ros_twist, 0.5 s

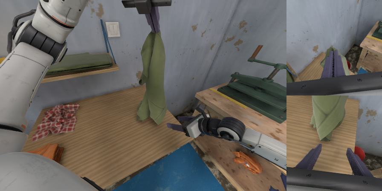R 536 26 931, 37 65 -67, 86 -51 -1, 79. L 570 190 1367, 82 7 -57, 9 -100 0, 2. Base. Head 26 37. Camera 148 38 1383, 72 35 -61, 44 -90 0

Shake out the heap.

right_twist: {linear: {x: -0.006, y: 0.004, z: 0.014}, angular: {x: 0.24, y: 0.32, z: -0.24}}
right_gripper: {position: 0.076}
left_twist: {linear: {x: 0.001, y: 0.000, z: 0.017}, angular: {x: -0.01, y: -0.04, z: 0.00}}
left_gripper: {position: 0.004}
cmd_vel: {linear: {x: 0.000, y: 0.000}, angular: {z: 0.000}}
head: {pan: 0.00, tilt: 0.00}
